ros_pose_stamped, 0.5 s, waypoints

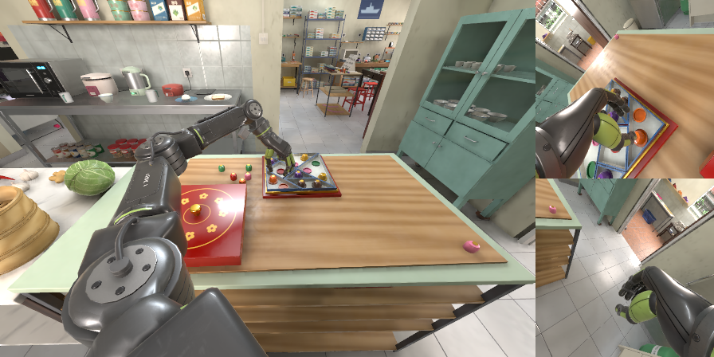R 289 -445 229, 0 0 -100, 97 -25 0, 15, tips 15 32 125, 21 62 125, 4 62 125, -12 62 122, -27 64 109. L 495 430 94, 1 1 -100, -47 88 1, 38, tips 15 -20 124, 24 -73 125, 6 -74 125, -10 -40 66, -22 -39 60. Base. Head 46 37. Camera 81 62 475, 56 57 -60, 71 -70 0
right_pose: {position: {x: 0.2889, y: -0.4451, z: 0.2293}, orientation: {x: -0.792, y: -0.611, z: 0.001, w: 0.002}}
right_gripper: {position: 0.0150}
right_thumb: {thumb_x: 0.0150, thumb_y: 0.0318, thumb_z: 0.1246}
right_index: {index_x: 0.0210, index_y: 0.0616, index_z: 0.1251}
right_middle: {middle_x: 0.0040, middle_y: 0.0620, middle_z: 0.1251}
right_ring: {ring_x: -0.0125, ring_y: 0.0622, ring_z: 0.1219}
right_little: {little_x: -0.0273, little_y: 0.0644, little_z: 0.1095}
left_pose: {position: {x: 0.4946, y: 0.4296, z: 0.0938}, orientation: {x: -0.245, y: 0.970, z: 0.005, w: 0.007}}
left_gripper: {position: 0.0379}
left_thumb: {thumb_x: 0.0148, thumb_y: -0.0204, thumb_z: 0.1244}
left_index: {index_x: 0.0235, index_y: -0.0732, index_z: 0.1253}
left_middle: {middle_x: 0.0061, middle_y: -0.0736, middle_z: 0.1252}
left_ring: {ring_x: -0.0098, ring_y: -0.0404, ring_z: 0.0658}
left_little: {little_x: -0.0216, little_y: -0.0386, little_z: 0.0596}
base: {forward: 0.0000, left: 0.0000, turn_left: 0.000}
head: {pan: 0.795, tilt: 0.649}

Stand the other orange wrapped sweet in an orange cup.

right_pose: {position: {x: 0.2882, y: -0.4448, z: 0.2296}, orientation: {x: -0.792, y: -0.611, z: 0.001, w: 0.002}}
right_gripper: {position: 0.0157}
right_index: {index_x: 0.0210, index_y: 0.0623, index_z: 0.1253}
right_middle: {middle_x: 0.0041, middle_y: 0.0612, middle_z: 0.1256}
right_little: {little_x: -0.0273, little_y: 0.0643, little_z: 0.1095}
left_pose: {position: {x: 0.4127, y: 0.5313, z: 0.0813}, orientation: {x: -0.369, y: 0.929, z: 0.003, w: 0.006}}
left_gripper: {position: 0.0378}
left_thumb: {thumb_x: 0.0149, thumb_y: -0.0202, thumb_z: 0.1245}
left_index: {index_x: 0.0235, index_y: -0.0733, index_z: 0.1253}
left_middle: {middle_x: 0.0061, middle_y: -0.0729, middle_z: 0.1251}
left_ring: {ring_x: -0.0099, ring_y: -0.0403, ring_z: 0.0659}
left_little: {little_x: -0.0212, little_y: -0.0387, little_z: 0.0589}
base: {forward: 0.0001, left: -0.0001, turn_left: 0.000}
